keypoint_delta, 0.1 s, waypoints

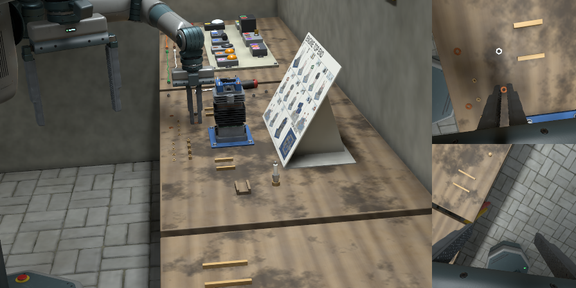R -269 385 1200, 0 100 0, -91 0 -41, 128. L -103 721 2093, 0 100 0, 100 0 8, 13. Base. Camera 734, -2 36 93, 100 6 0

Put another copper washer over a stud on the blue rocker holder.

R500500500500500500501500498 L501396500487500499512500501 B500501500
